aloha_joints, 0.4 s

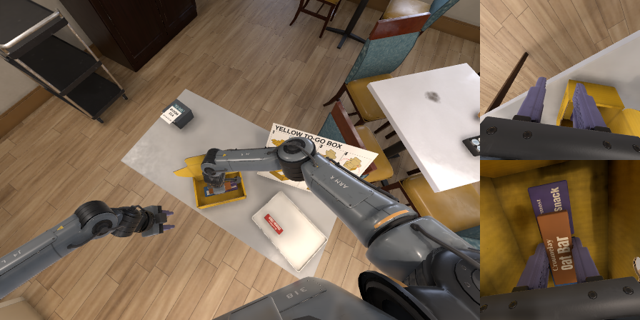R joints 58 2 -103 59 -62 -21 63, 427 3 834, 0 0 -100, -99 13 0, 35. L joints 75 58 -113 114 -48 -11 41, 343 230 953, -3 -26 -97, 99 -13 0, 40. Torso joints 676. Base. Head -20 69. Camera 212 -19 1703, 34 -13 -93, -35 -94 0
[1.303, 1.014, -1.979, 1.995, -0.842, -0.186, 0.724, 0.43, 1.014, 0.033, -1.796, 1.034, -1.076, -0.358, 1.106, 0.38, 0.676, 0.000, 0.000, 0.000, -0.356, 1.201]

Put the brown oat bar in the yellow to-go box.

[1.303, 1.014, -1.979, 1.995, -0.842, -0.186, 0.724, 0.43, 1.013, 0.034, -1.797, 1.036, -1.073, -0.360, 1.106, 0.56, 0.676, 0.000, 0.000, 0.000, -0.356, 1.200]
